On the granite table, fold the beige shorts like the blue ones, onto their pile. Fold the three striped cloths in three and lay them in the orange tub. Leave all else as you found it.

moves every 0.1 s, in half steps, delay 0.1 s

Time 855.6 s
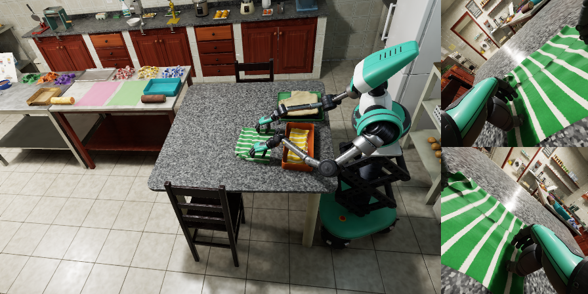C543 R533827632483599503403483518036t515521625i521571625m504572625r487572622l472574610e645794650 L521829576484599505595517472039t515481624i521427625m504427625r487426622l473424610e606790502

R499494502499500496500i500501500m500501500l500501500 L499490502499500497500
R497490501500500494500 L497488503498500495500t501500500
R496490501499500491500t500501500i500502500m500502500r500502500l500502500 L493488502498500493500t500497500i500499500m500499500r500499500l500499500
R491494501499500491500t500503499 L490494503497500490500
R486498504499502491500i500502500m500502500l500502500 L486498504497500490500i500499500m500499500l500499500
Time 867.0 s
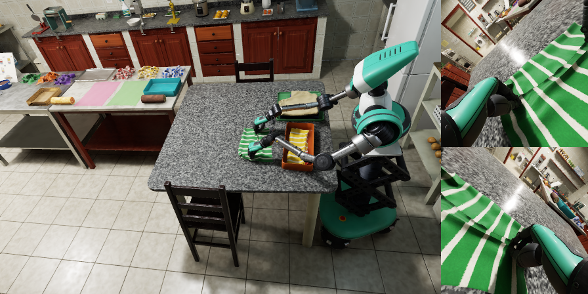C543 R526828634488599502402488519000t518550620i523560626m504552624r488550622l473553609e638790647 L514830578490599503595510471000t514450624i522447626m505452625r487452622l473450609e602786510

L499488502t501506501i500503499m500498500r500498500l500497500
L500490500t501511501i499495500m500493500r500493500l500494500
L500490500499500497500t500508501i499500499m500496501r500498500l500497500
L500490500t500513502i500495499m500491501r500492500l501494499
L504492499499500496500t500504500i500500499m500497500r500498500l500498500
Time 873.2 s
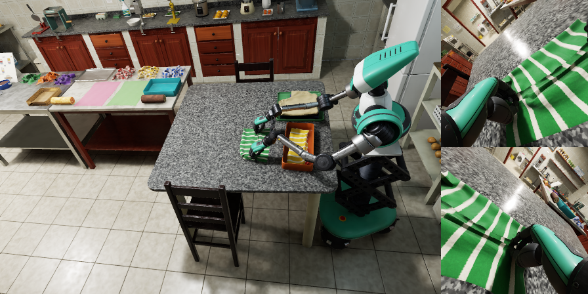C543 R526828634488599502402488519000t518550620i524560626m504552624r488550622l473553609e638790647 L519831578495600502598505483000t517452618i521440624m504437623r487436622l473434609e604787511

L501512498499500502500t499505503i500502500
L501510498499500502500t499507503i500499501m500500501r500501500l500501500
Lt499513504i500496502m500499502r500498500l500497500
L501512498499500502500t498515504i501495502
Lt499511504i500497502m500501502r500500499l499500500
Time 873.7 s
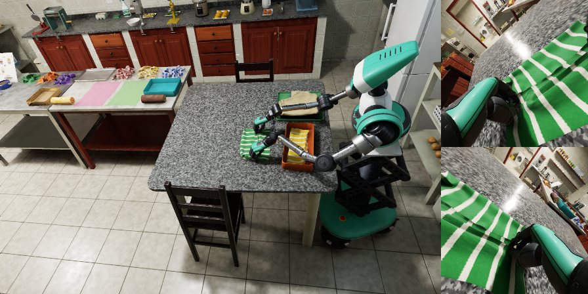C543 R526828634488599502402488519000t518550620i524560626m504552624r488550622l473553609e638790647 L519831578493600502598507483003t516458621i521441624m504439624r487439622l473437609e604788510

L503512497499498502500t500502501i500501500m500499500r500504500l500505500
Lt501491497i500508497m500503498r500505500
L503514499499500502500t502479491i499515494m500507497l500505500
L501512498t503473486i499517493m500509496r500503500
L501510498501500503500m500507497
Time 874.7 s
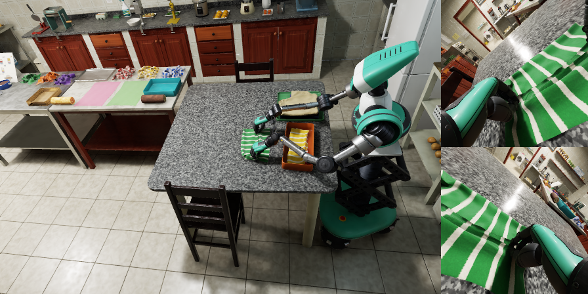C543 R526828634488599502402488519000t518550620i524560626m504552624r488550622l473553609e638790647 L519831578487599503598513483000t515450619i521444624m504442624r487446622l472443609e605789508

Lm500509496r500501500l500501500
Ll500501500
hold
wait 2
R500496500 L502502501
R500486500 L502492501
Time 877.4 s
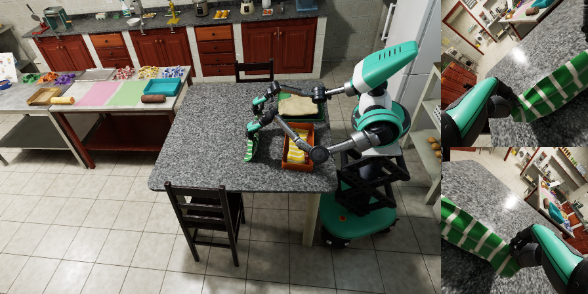C543 R527785633494600502402494520000t518550620i524560626m504552624r488550622l473553609e628774648 L514788577494600501596506474000t513437614i520452622m503446624r487449622l473447609e594771511

R503452497499500496500 L503452497499500496500
R506452496 L503452497
R508454496499502497500 L503452497499502497500
R508454496499502497500e489470502 L506456496499502497500
R508454494499500496500 L508454496499500497500
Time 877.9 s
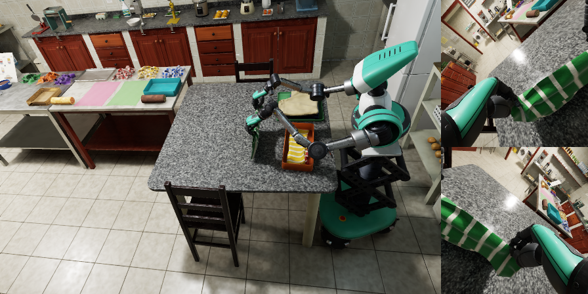C543 R528773632497600501402497520000t518550620i524560626m504552624r488550622l473553609e624768647 L515776577497600501596503473000t513437614i520452622m503446624r487449622l473447609e592765513

R508452494 L508454496499500496500
R508454494499500497500 L508452494
R508454494499500497500e493468502 L510454495499502497500
R508462496e495468507 L510464497
R507472498501500498500e497474509 L507472498499500497500
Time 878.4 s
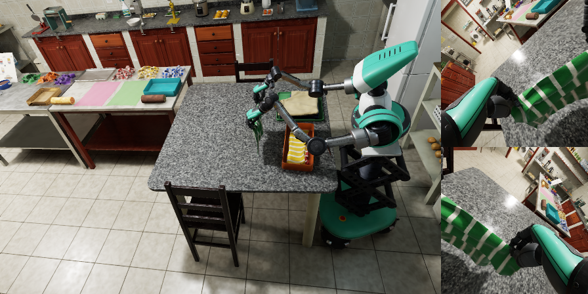C543 R530762630500600500402500520000t518550620i524560626m504552624r488550622l473553609e621760647 L517764575500600501596501472000t513437614i520452622m503446624r487449622l473447609e590759515

R504488499
hold
hold
L501498498
hold
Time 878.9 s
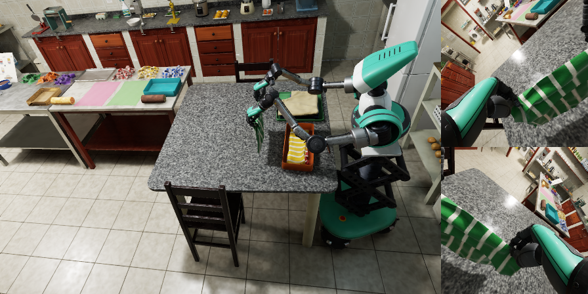C543 R531758630501600500402501520000t518550620i524560626m504552624r488550622l473553609e621757648 L517761575501600500596499472000t513437614i520452622m503446624r487449622l473447609e590756515

hold
hold
L503498499
hold
hold
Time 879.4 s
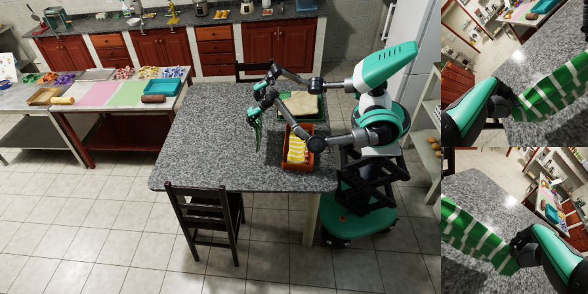C543 R531758630501600500402501520000t518550620i524560626m504552624r488550622l473553609e621757648 L518761575501600500596499472000t513437614i520452622m503446624r487449622l473447609e590756515

hold
hold
hold
hold
L500498500
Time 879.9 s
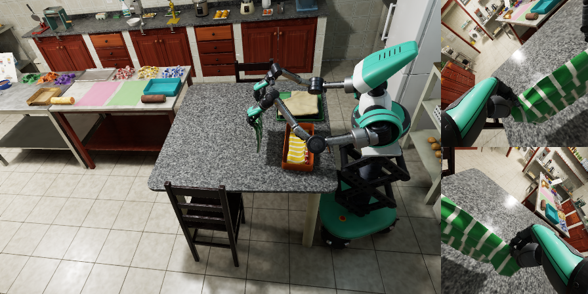C543 R531758630501600500402501520000t518550620i524560626m504552624r488550622l473553609e621757648 L518760575501600500596499472000t513437614i520452622m503446624r487449622l473447609e590756515

hold
hold
hold
hold
hold
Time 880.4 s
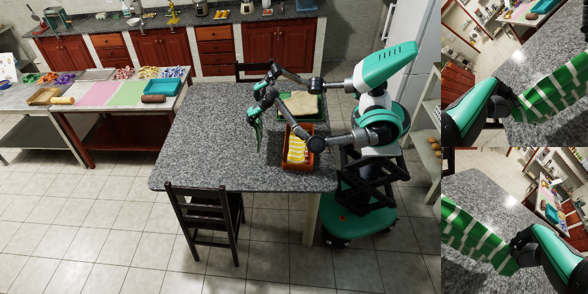C543 R531758630501600500402501520000t518550620i524560626m504552624r488550622l473553609e621757648 L518760575501600500596499472000t513437614i520452622m503446624r487449622l473447609e590756515

B499500500
B491500500
B477500500
R507494498 B462500500
B450500499
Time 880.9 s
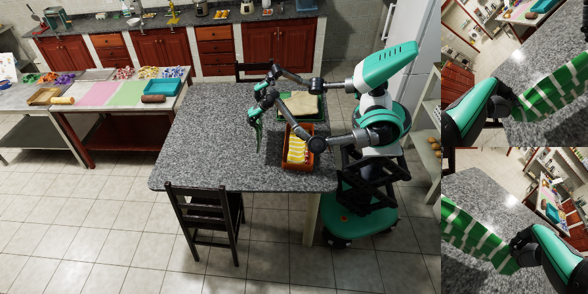C543 R533760630502600500402502520000t518550620i524560626m504552624r488550622l473553609e625757647 L520762574502600500596498472000t513437614i520452622m503446624r487449622l473447609e593756514

B442500499
B438500499
B441500500
B448500500
B460500500
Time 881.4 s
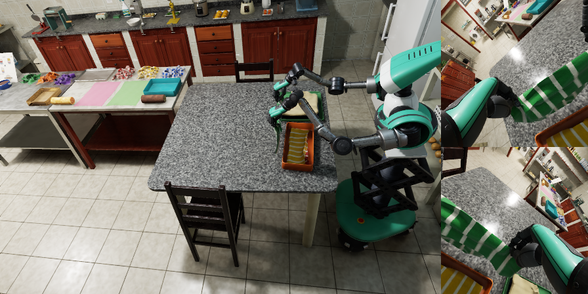C543 R563758623501600500402501520000t518550620i524560626m504552624r488550622l473553609e653757640 L550760568500600500596500472000t513437614i520452622m503446624r487449622l473447609e621756508

B473500500
hold
hold
hold
hold
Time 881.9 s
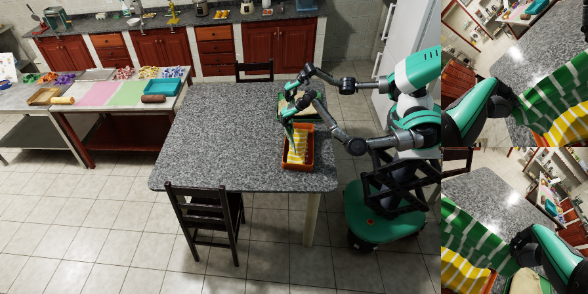C543 R575758620500600500402500520000t518550620i524560626m504552624r488550622l473553609e665757638 L562760565500600500596500472000t513437614i520452622m503446624r487449622l473447609e633756505

hold
hold
hold
hold
hold
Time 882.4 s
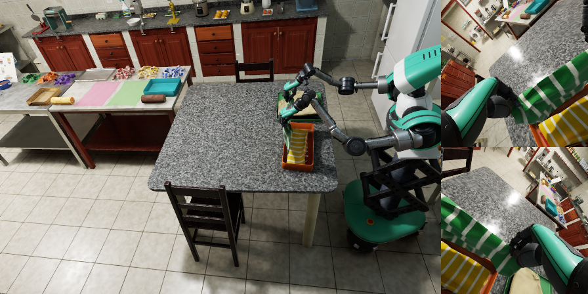C543 R575758620501600500402500520000t518550620i524560626m504552624r488550622l473553609e665757638 L562760565500600500596500472000t513437614i520452622m503446624r487449622l473447609e633756505

hold
hold
hold
hold
hold
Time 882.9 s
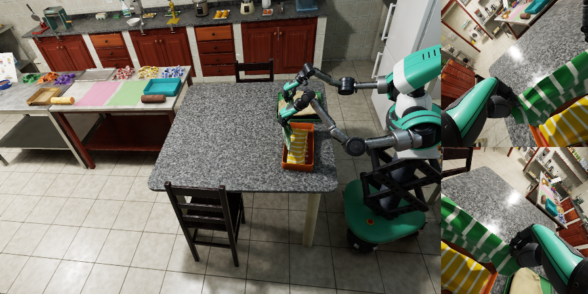C543 R574758620501600500402501520000t518550620i524560626m504552624r488550622l473553609e665757638 L561760565501600500596499472000t513437614i520452622m503446624r487449622l473447609e633756505

hold
hold
hold
hold
hold
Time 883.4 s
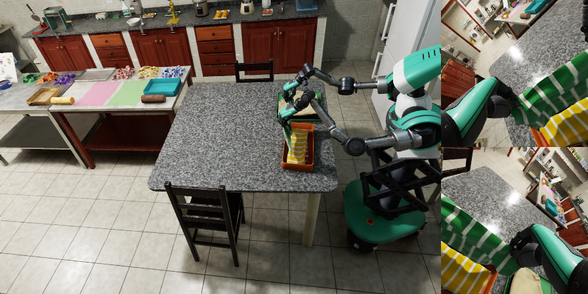C543 R574758620501600500402501520000t518550620i524560626m504552624r488550622l473553609e665757638 L561760565501600500596499472000t513437614i520452622m503446624r487449622l473447609e633756505

hold
hold
hold
hold
hold
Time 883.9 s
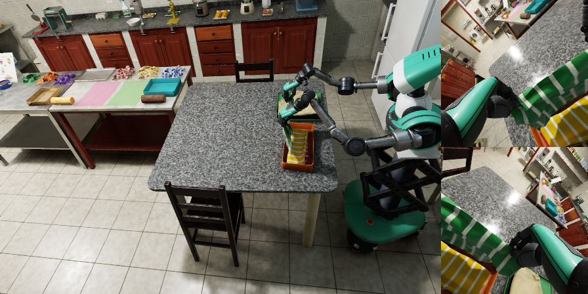C543 R574758620501600500402501520000t518550620i524560626m504552624r488550622l473553609e665757638 L561760565501600500596499472000t513437614i520452622m503446624r487449622l473447609e633756505

hold
hold
hold
hold
hold
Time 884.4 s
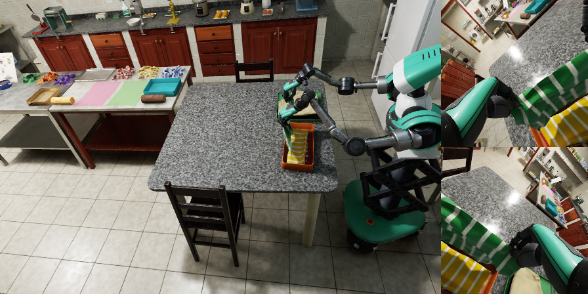C543 R574758620501600500402501520000t518550620i524560626m504552624r488550622l473553609e665757638 L561760565501600500596499472000t513437614i520452622m503446624r487449622l473447609e633756505

hold
hold
hold
hold
hold
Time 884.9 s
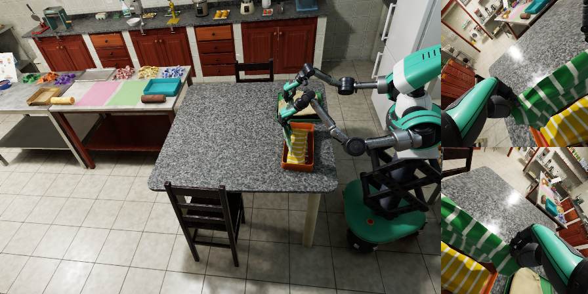C543 R574758620501600500402501520000t518550620i524560626m504552624r488550622l473553609e665757638 L561760565501600500596499472000t513437614i520452622m503446624r487449622l473447609e633756505

hold
hold
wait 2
R509500499 L507500498
R517500495 L517500495
R525500494 L525500494
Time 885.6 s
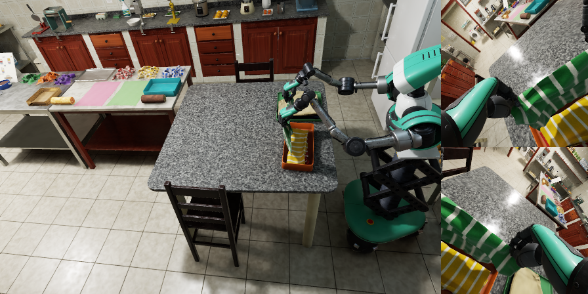C543 R575758620501600500402501520000t518550620i524560626m504552624r488550622l473553609e665757638 L562760565501600500596499472000t513437614i520452622m503446624r487449622l473447609e633757505

R532502492 L532500492
R537504492 L537502492
R537504492 L537502492
R537506492500500500500 L535506491500500500500
R537508492 L535506491
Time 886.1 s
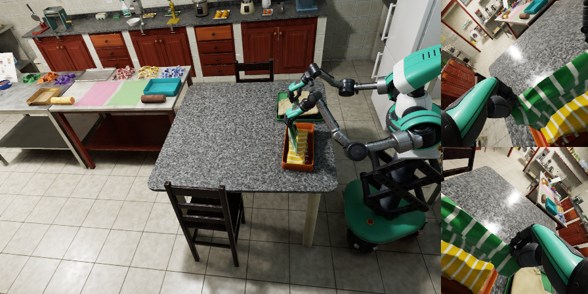C543 R583759618500600500402500520000t518550620i524560626m504552624r488550622l473553609e668762641 L570761563500600500596500472000t513437614i520452622m503446624r487449622l473447609e634761501

R537506492 L535506491
R537506492 L535506491
R535508491 L536508489
R535512491 L535510491
R535514491 L534512493
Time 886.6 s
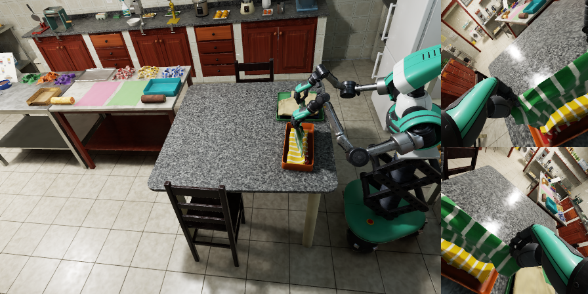C543 R592761616500600500402500520000t518550620i524560626m504552623r488550622l473553609e671768644 L579763561500600500596500472000t513437614i520452622m503446624r487449622l473447609e636767496

R532516492 L532516492
R525522494 L526524492
R518528496 L519530494
R510534497 L510534497
R503534499 L500534500
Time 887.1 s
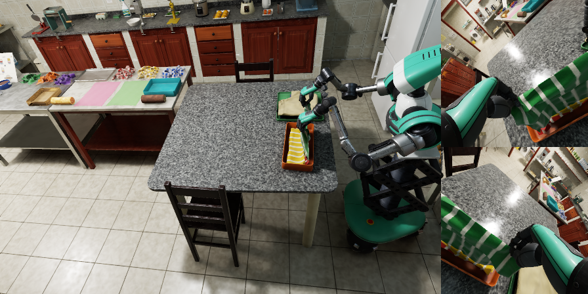C543 R599766614500600500402500520000t518550620i524560626m504552624r488550622l473553609e676774646 L586768559500600500596500472000t513437614i520452622m503446624r487449622l473447609e639772492

R491532501 L490532503
R482528504 L482528504
R474522508 L475524506
R470520506 L469520508
R470520506 L469518508
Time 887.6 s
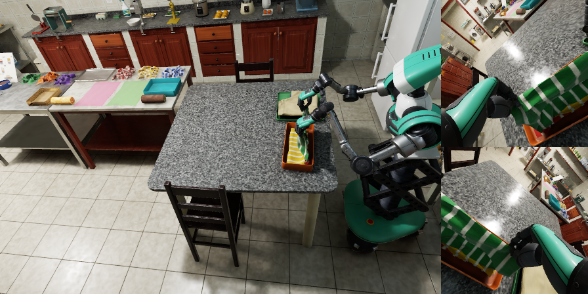C543 R597774615501600500402501520000t518550620i524560626m504552624r488550622l473553609e678777646 L583776560501600500596499472000t513437614i520452622m503446624r487449622l473447609e640776492

R472522507 L472520507499500502500
R474524508 L474524508
R475524506 L474524508
R475524506 L475524506
R475524506 L475524506
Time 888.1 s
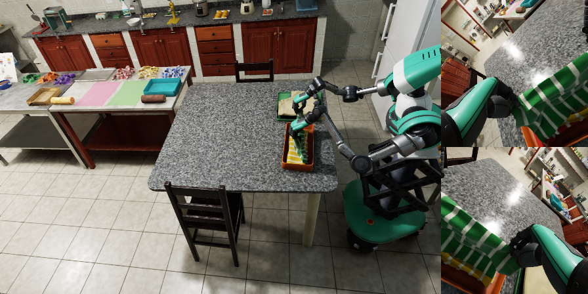C543 R589780617501600500402501520000t518550620i524560626m504552623r488550622l473553609e677777644 L576782562500600500596500472000t513437614i520452622m503446624r487449622l473447609e640776494

R475524506 L475526506
R472524507 L472524507
R472524507499500502500 L472522507
R472524507 L472522507
R475522506 L474522508
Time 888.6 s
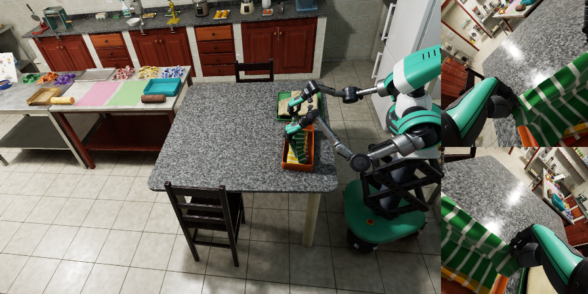C543 R582787618501600500402501520000t518550620i524560626m504552623r488550622l473553609e676777642 L568789563500600500596500472000t513437614i520452622m503446624r487449622l473447609e640776496

R475522506 L473522505
R473522505 L473522505
R472524507 L472524507
R474524508 L474524508
R475524506 L474524508
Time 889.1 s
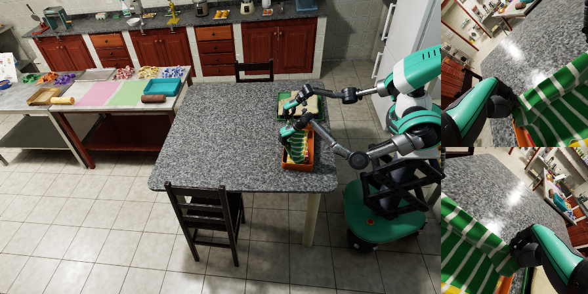C543 R575793620500600500402500520000t518550620i524560626m504552623r488550622l473553609e673777640 L561795565500600500596500472000t513437614i520452622m503446624r487449622l473447609e639775500

R475524506 L474524508
R475522506 L475522506
R479518505 L479518505
R484514503 L485512505
L493506502
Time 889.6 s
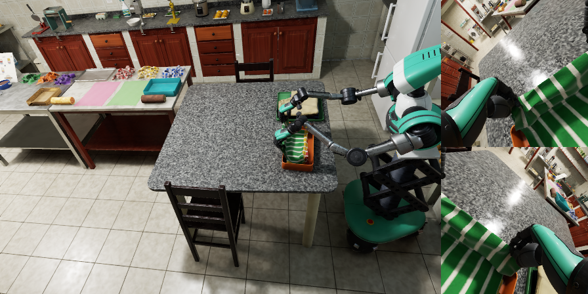C543 R568799622500600500402500520000t518550620i524560626m504552623r488550622l473553609e671775636 L555801567500600500596500472000t513437614i520452622m503446624r487449622l473447609e639774504

L498502499
R500498500
hold
hold
hold
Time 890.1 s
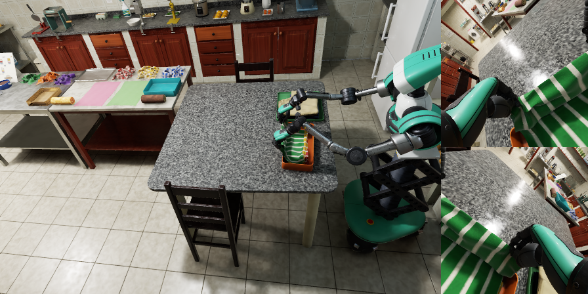C543 R567800622500600500402500520000t518550620i524560626m504552623r488550622l473553609e671775636 L554802567500600500596500472000t513437614i520452622m503446624r487449622l473447609e639774505

hold
hold
R502500501
R503504499 L502502501
R504508499501500503500 L504508499501500503500
R507514498502500505500 L507514498502500505500
